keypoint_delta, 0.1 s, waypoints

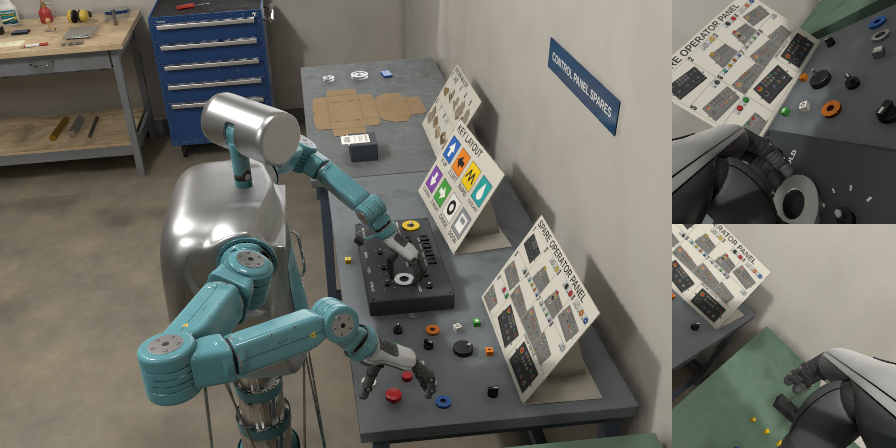R 53 985 988, 0 100 0, 100 0 6, 96, tips 15 -12 123, 21 106 124, 4 106 125. L 125 1235 1683, 1 100 -1, -90 1 44, 52, tips 15 -9 124, 24 -75 125, 7 -77 125. Base. Camera 1304, -3 53 85, 100 6 0

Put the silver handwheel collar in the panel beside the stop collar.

R501500501t500500500i500500500m500500500 L499498500516500493488500507t500493500i500502500m500501500 B500500500
